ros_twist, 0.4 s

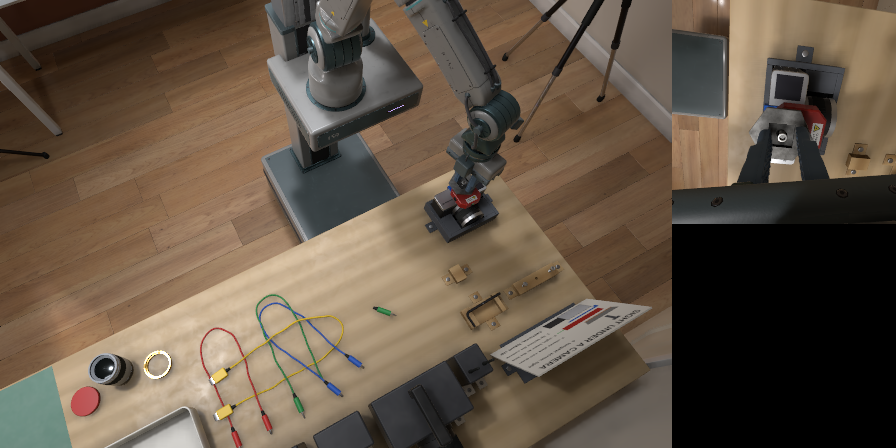R 510 90 971, 3 0 -100, 98 21 3, 24. Base. Camera 820 -374 1841, -37 17 -91, 46 89 -2

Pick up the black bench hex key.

twist: {linear: {x: 0.060, y: -0.027, z: 0.055}, angular: {x: 0.07, y: -0.22, z: -0.43}}
gripper: {position: 0.024}
cmd_vel: {linear: {x: 0.000, y: 0.000}, angular: {z: 0.000}}
